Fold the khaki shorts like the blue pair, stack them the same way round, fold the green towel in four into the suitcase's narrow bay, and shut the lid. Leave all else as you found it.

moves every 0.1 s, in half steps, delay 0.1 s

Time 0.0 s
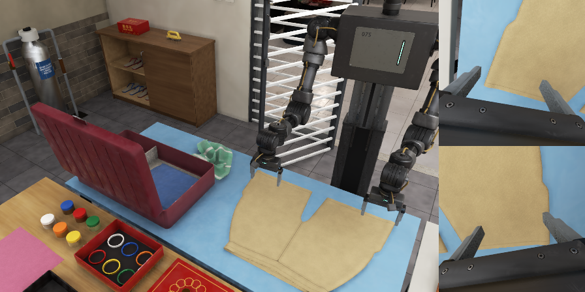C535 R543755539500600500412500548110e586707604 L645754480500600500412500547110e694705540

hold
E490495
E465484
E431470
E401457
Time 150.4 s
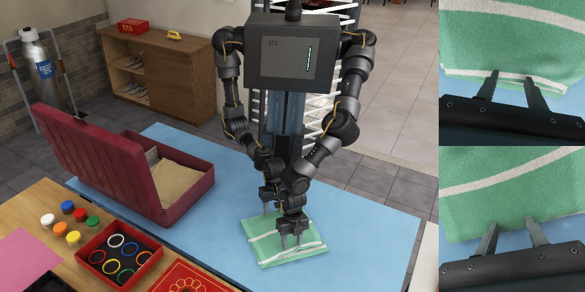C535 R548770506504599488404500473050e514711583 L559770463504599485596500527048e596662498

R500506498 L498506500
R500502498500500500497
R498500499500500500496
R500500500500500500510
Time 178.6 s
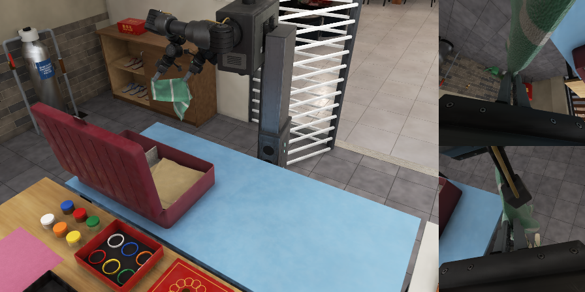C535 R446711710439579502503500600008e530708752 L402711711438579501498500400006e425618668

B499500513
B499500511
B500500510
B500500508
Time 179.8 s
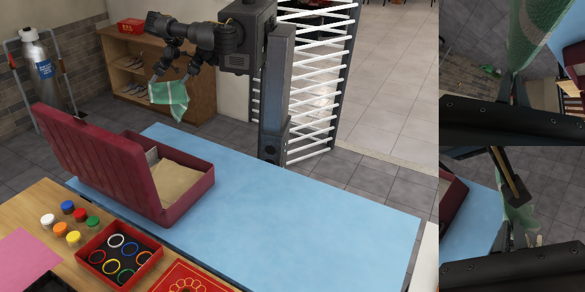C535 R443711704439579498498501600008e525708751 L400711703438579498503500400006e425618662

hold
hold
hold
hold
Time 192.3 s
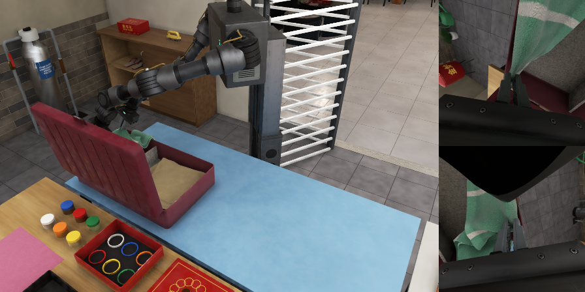C535 R371734622453587516429453553007e437691680 L346734587451587511571547447006e432646562

R499526504503502496500 L499526504505502497500
R502516500 L499514504
hold
hold
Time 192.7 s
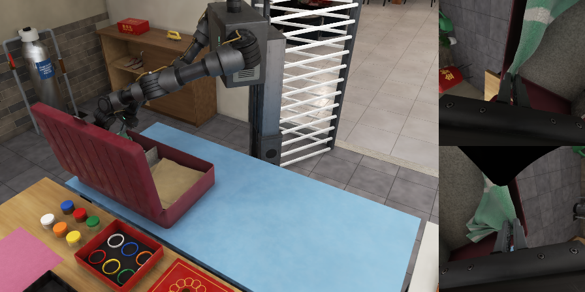C535 R371739623455588518429453553007e437691679 L345739588453587514571547447006e433650567

hold
hold
hold
hold
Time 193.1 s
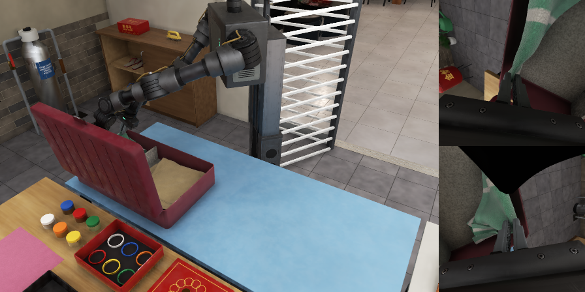C535 R371739623455588518429453553007e437691679 L345739588453587514571547447006e433650567

hold
hold
hold
hold
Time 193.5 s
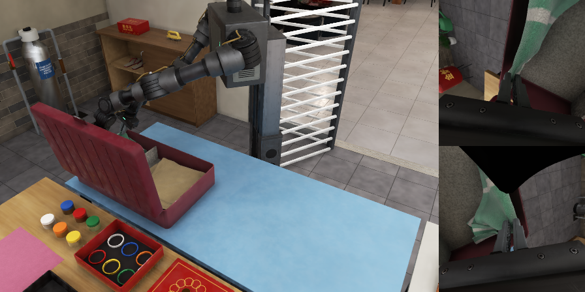C535 R371739623455588518429453553007e437691679 L345739588453587514571547447006e433650567

hold
hold
hold
hold
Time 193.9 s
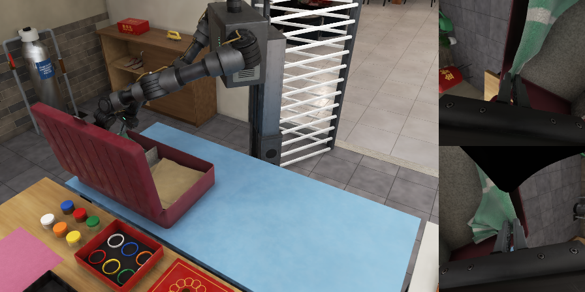C535 R371739623455588518429453553007e437691679 L345739588453587514571547447006e433650567

hold
hold
hold
hold
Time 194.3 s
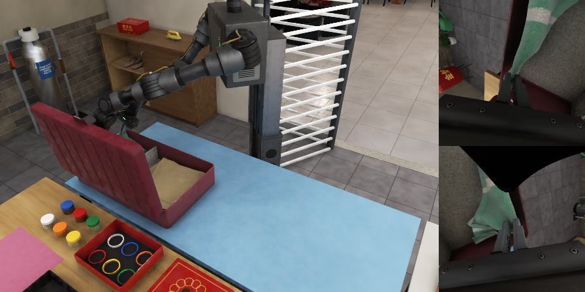C535 R371739623455588518429453553007e437691679 L345739588453587514571547447006e433650567

hold
hold
hold
hold
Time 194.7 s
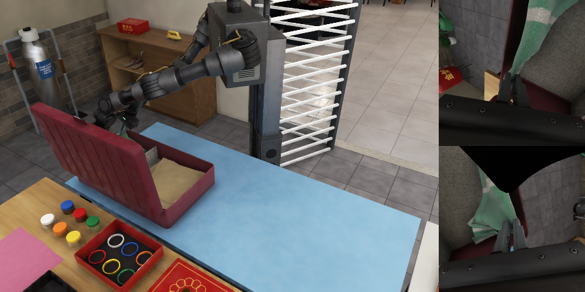C535 R371739623455588518429453553007e437691679 L345739588453587514571547447006e433650567

hold
R502498500502500500526
R502494500
R502494498500500500500
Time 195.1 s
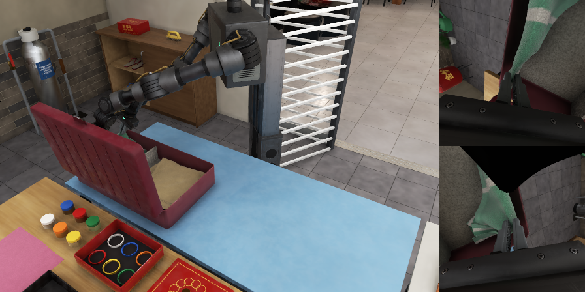C535 R371739623455588518429453553008e436691679 L345739588453587514571547447006e433650567

hold
hold
hold
hold
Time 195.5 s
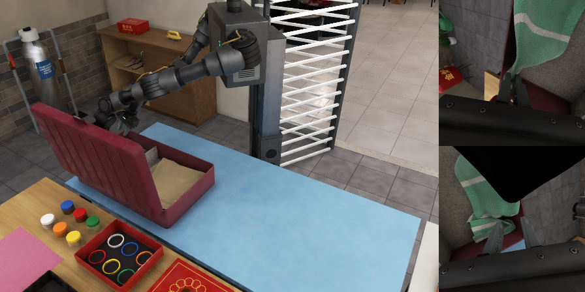C535 R371738623455588518429453553033e437691679 L345739588453587514571547447006e433650567

hold
R505488513498500502500 L507482504498500502500
R513474527493500505504 L514464509495500503500
R520460543489500506500 L523440515491502504500e488434440
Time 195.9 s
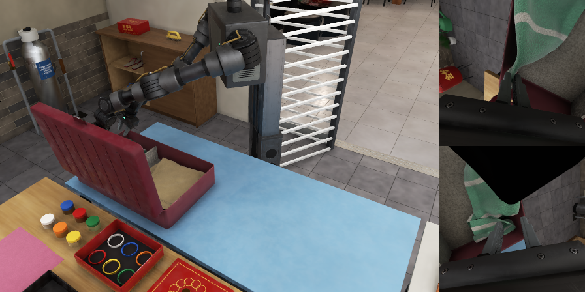C535 R372736625454587516430453554033e438693682 L346736589452587512570547447006e432646562

R526452552486500507507 L532428521489502506500e488424450
R525452558486500509500 L535420520488502508500
R525454558486500509500 L533420519488502508500
R523460556486500509500 L532420515487502505500
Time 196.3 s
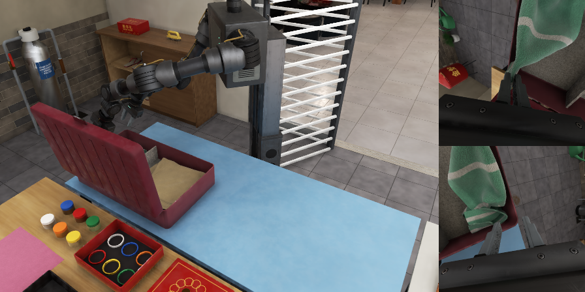C535 R377728635450586508432455558040e445700695 L352723592448585506568546443006e430632552

R522466550486500509504 L532422513487502505500
R520472549488498508500 L532420513489502506500
R520476551491494506500 L532420513491502506500
R520482549497490504500 L532420513492504507500
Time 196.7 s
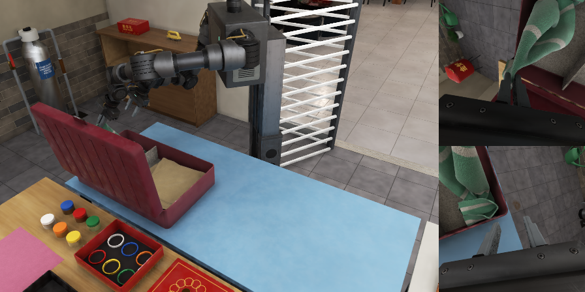C535 R381721645445584499434457561044e455705703 L358706595444583500565544438006e430619550

R520486549502488502500 L531418510492506509500e506434491
R519488545506486501500 L531418507494506509500
R519488547506484501500 L531418507494506507500
R519490547506484501500 L533420507494506507500
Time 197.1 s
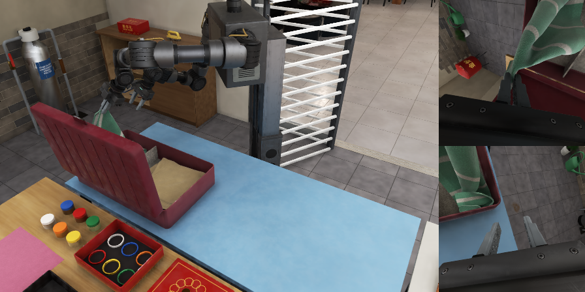C535 R385718655444583495429455554044e467710704 L365690597439579498560545433006e432606547

R519490545506484501500 L534420505494508507500
R518492543506484501500 L534418503494508509500
R516492540506486501500 L532418503494506509500e519432496
R515494538506486501500 L531418500494506507500
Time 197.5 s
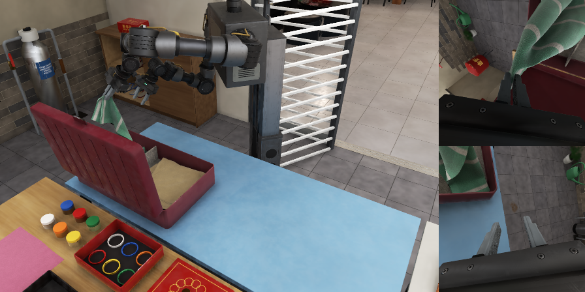C535 R389716664444583491423453544044e478713698 L372673598434575499553545428006e435594545

R515496538506486499500 L531418500494506507500
R515498536506486499500 L531420498492506507500
R514498531508486502500 L531418498492506509500
R512500529508486502500 L529416498492508509500e538418504
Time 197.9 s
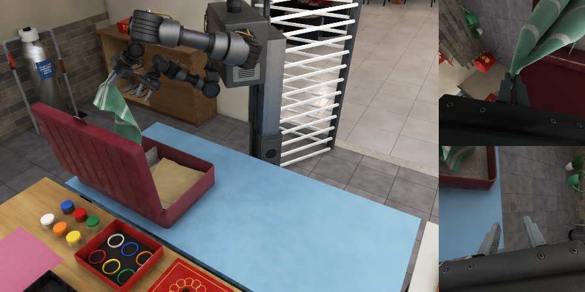C535 R392715672445583489419451533044e485714690 L379654597430571498547544424006e440582544

R512500529510486502500 L531418496492508509500e546412505
R513500527510488502500 L531416496492506507500e547424502
R513500525510488502500 L532418494492506507500e551428500
R512500523508488502500 L530418494492506509500e557424502
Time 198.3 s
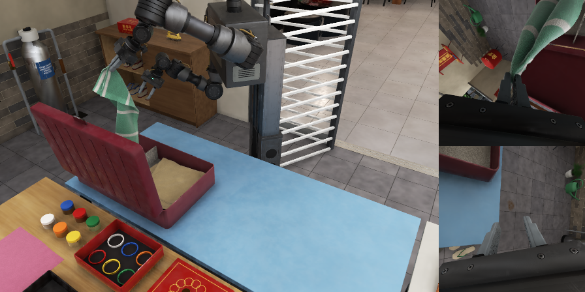C535 R395716677445583489417449523044e489714686 L385640597426567498541543420006e450565545

R510500520508488502500 L528420492492506509500e558432498
R508500518508490502500 L526426491492506507500e549450490
R507500514508490502500 L524436491493506505500e542462486
R504500511506492501500 L518450493495504505500
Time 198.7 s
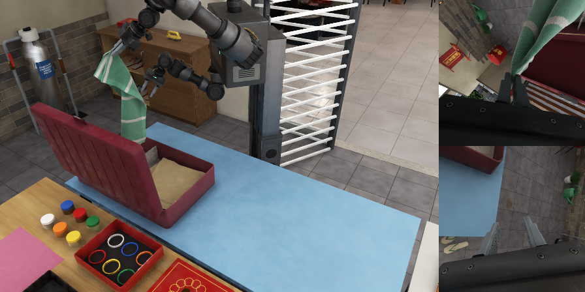C535 R397715681445583489416447513044e491713683 L390624595422563498535541416006e460554543

R503500507 L511466494497502504500
R501500504502498500500 L504482499
L502494500
R500500500
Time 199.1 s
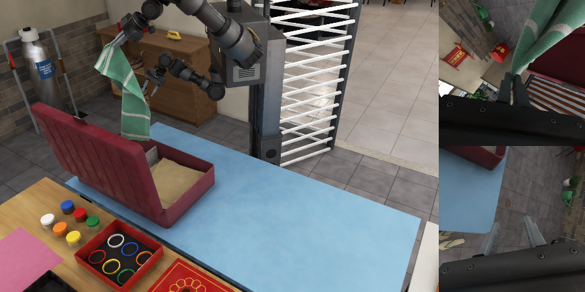C535 R397715682445583489416446509044e492713683 L392618594421562498533540415006e463551542

hold
hold
hold
hold
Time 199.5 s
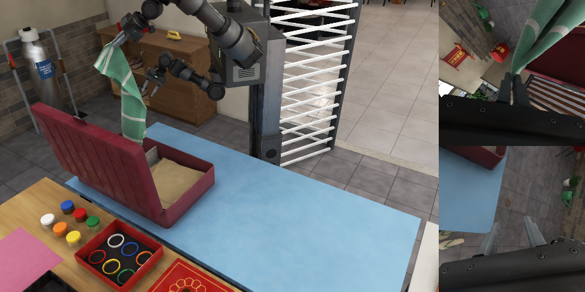C535 R397715682445583489416446509044e492713683 L392618594421562498533540415006e463551542

hold
hold
hold
hold
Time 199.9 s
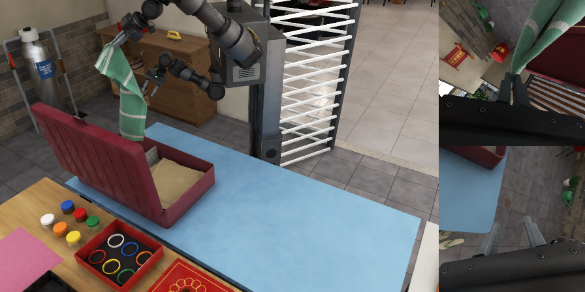C535 R397715682445583489416446509044e492713683 L392618594421562498533540415006e463551542

hold
hold
hold
hold
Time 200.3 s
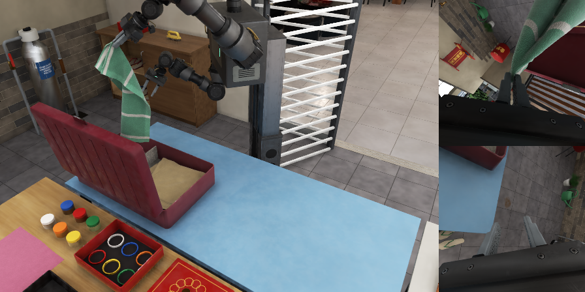C535 R397715682445583489416446509044e492713683 L392618594421562498533540415006e463551542

hold
hold
hold
hold
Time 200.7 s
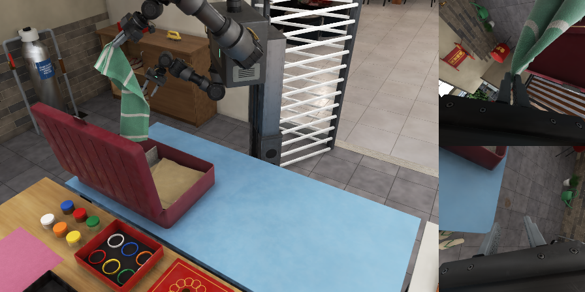C535 R397715682445583489416446509044e492713683 L392618594421562498533540415006e463551542

hold
hold
hold
hold
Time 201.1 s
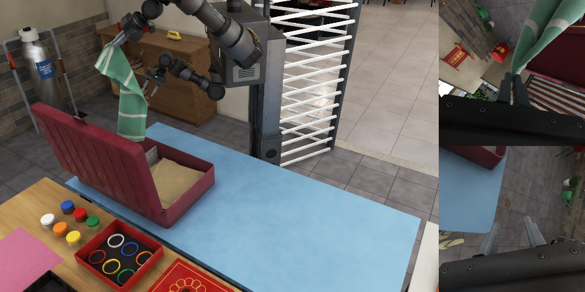C535 R397715682445583489416446509044e492713683 L392618594421562498533540415006e463551542

hold
hold
hold
hold
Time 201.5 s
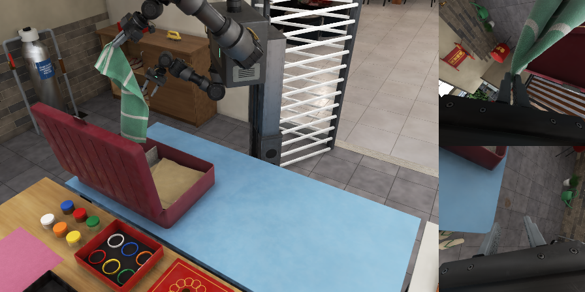C535 R397715682445583489416446509044e492713683 L392618594421562498533540415006e463551542

hold
hold
hold
hold
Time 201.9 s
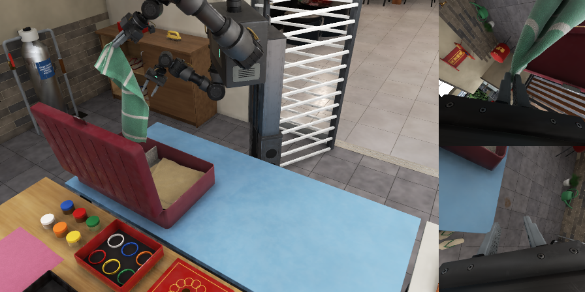C535 R397715682445583489416446509044e492713683 L392618594421562498533540415006e463551542

hold
hold
hold
hold
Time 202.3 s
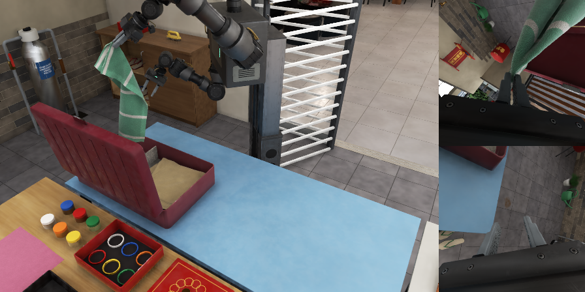C535 R397715682445583489416446509044e492713683 L392618594421562498533540415006e463551542

B500500501
B500500506
B500500513
B500500521
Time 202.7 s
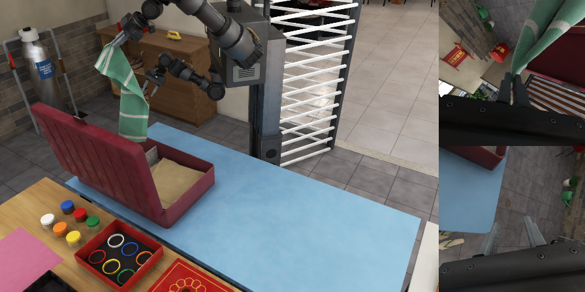C535 R397716681445583488416446509044e491713682 L393618593421562497534540415006e464551541

L501498496 B500500527
R501498496 B500500534
B500500541
L502500499 B500500547
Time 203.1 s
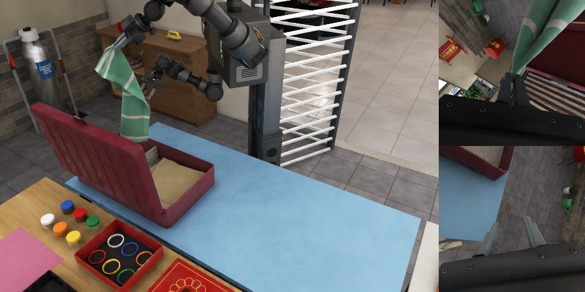C535 R393715669447583484416446501044e486713679 L397618581422562490541540418006e474551536

R500500500 B500500553
B500500559
B500500564
B500500569
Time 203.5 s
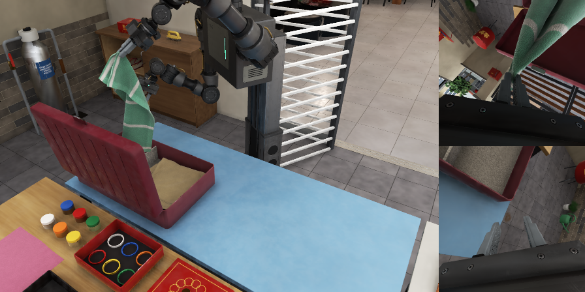C535 R390715647450583475417446488044e480713671 L408618561424562478554540426006e492551528

R501500498500498500500 B499500573
L503498499 B499500577
L503498499 B500500580
B500500581
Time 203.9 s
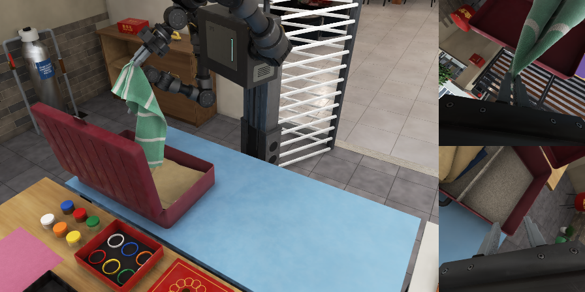C535 R391716617457583464422446469044e474713659 L427618537431562462569540439006e517551523

B500500583
L500500500 B500500586
B500500586
B499500587
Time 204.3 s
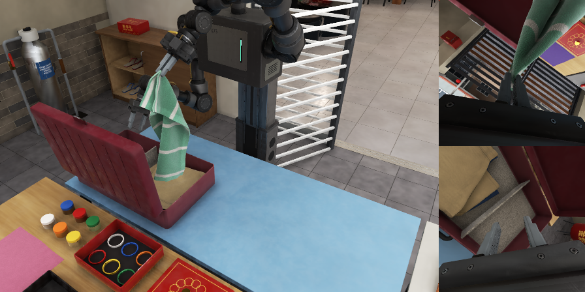C535 R400716584467583455432446451044e470713645 L455618515442562446582540458006e546551524

B499500587
B500500585
B500500585
B500500581
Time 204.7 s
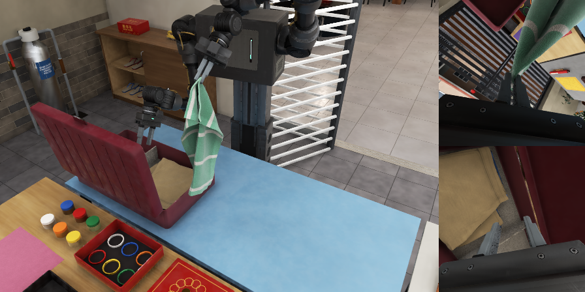C535 R420715550481583448448446434044e469713631 L493618500460562432590540483006e574551532

B500500579
B500500575
B499500571
B499500566
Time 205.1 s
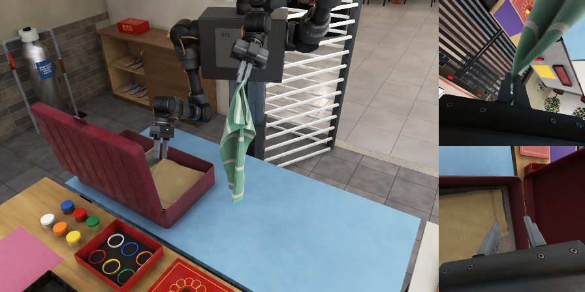C535 R439716531492583445462446425044e472713618 L520618496474562426592540501006e596551546

B500500563
B500500557
L498500500 B500500550
R498500500 B500500544
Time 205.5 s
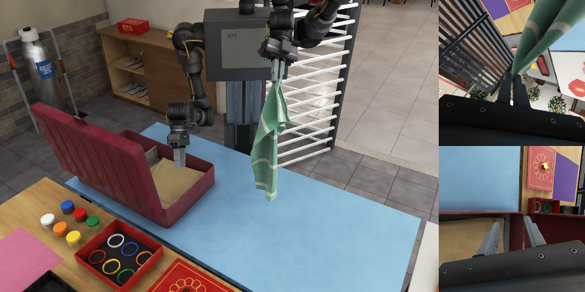C535 R460715517502583444477446419044e476713609 L546618497488562422590540518006e610551559

B500500539
B500500532
L498498500 B500500525
R498500502 L496500499 B500500518
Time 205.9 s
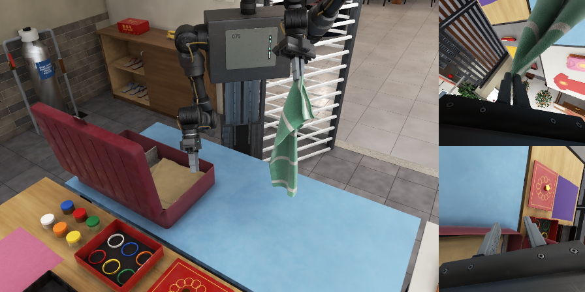C535 R473715511508583445485446417044e479713604 L561618500496562421588540527006e617551567

R496500501500502500500 B500500510
L496500499
hold
R500500500
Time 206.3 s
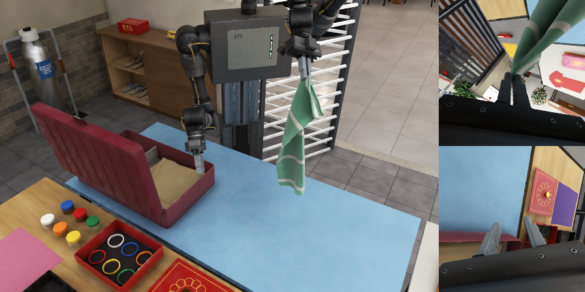C535 R476715509509583445487446417044e479713604 L564618501499562421587540529006e618551569

hold
hold
hold
hold
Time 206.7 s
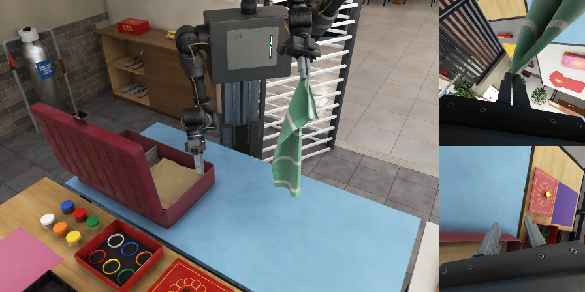C535 R476715509509583445487446417044e479713604 L563618501499562421587540529006e618551569

hold
hold
hold
hold
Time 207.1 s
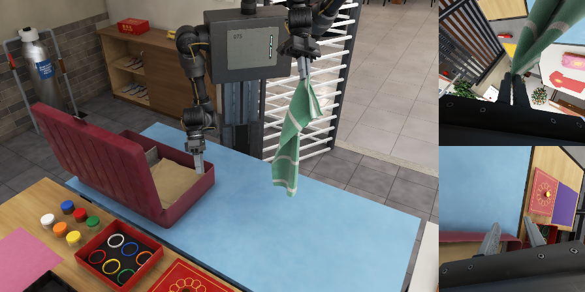C535 R475715509509583445487446417044e479713604 L563618501499562421587540529006e618551569

hold
hold
hold
hold
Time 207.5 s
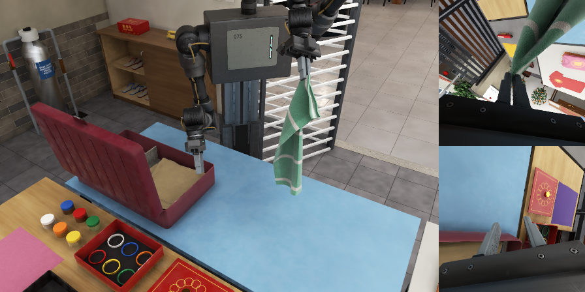C535 R476715509509583445487446417044e479713604 L563618501498562421587540529006e618551569

hold
hold
hold
hold
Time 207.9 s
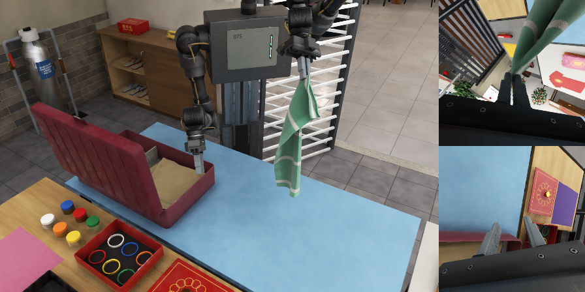C535 R476715509509583445487446417044e479713604 L563618501498562421587540529006e618551569

hold
hold
hold
hold
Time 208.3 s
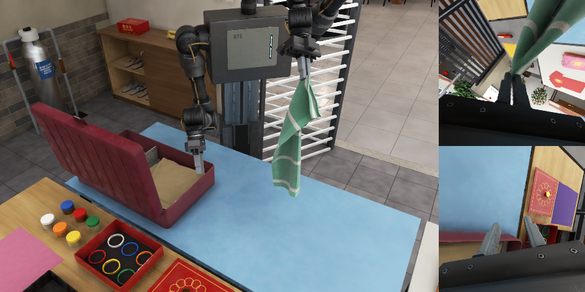C535 R476715509509583445487446417044e479713604 L563618501499562421587540529006e618551569

hold
hold
hold
hold
